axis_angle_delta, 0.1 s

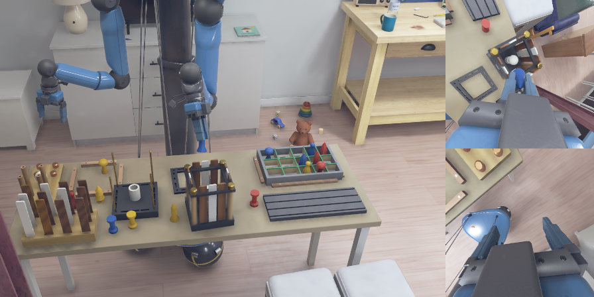R 311 -410 162, 8 -7 -99, 0 -100 7, 94. L 457 313 305, 42 32 -85, 91 -19 37, 20. Base. Camera 1713 734 1226, -78 -21 -59, -28 96 1

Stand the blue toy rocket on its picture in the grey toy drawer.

right position: 0.0 0.0 0.0
left position: -3.3 4.2 -1.1; rotation: 0.55 0.83 0.11 4.6; gripper: 0.0
base: 0.0 0.0 0.0
